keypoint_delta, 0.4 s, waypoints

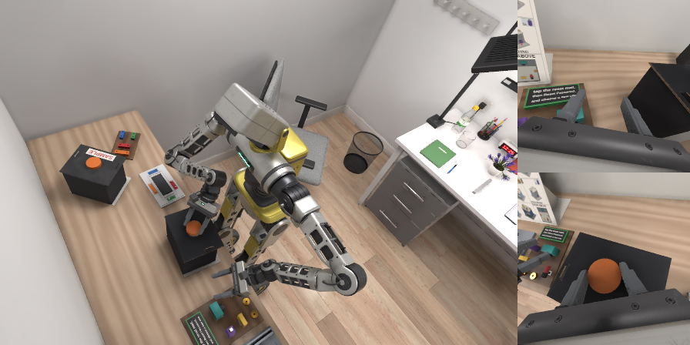R -51 1153 615, -31 77 -56, -88 0 48, 56. L 53 1217 419, -87 47 -16, -18 0 98, 64. Base. Camera 2141, 13 78 61, 99 -17 0

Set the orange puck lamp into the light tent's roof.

R498517503495500504511500493 L500500500 B500500500
